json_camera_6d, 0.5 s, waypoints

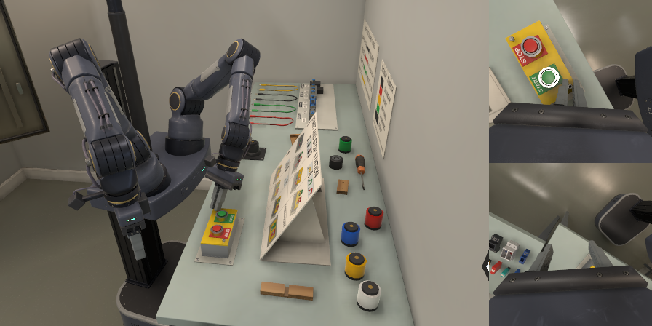R -242 176 822, 4 85 52, -46 -45 76, 67. L -87 130 1131, -28 94 19, -73 -33 60, 8. Base. Camera 769, -4 -85 -52
{"right": {"position": [-0.242, 0.176, 0.822], "rotation": [-0.885, 0.274, -0.377, -0.464, -0.447, 0.765], "gripper": 0.067}, "left": {"position": [-0.087, 0.130, 1.131], "rotation": [-0.630, -0.031, -0.776, -0.725, -0.332, 0.603], "gripper": 0.008}, "base": [0.000, 0.000, 0.000]}

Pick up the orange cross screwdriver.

{"right": {"position": [-0.242, 0.176, 0.822], "rotation": [-0.885, 0.274, -0.377, -0.464, -0.447, 0.765], "gripper": 0.067}, "left": {"position": [-0.087, 0.129, 1.130], "rotation": [-0.630, -0.032, -0.776, -0.726, -0.330, 0.604], "gripper": 0.023}, "base": [0.000, 0.000, 0.000]}
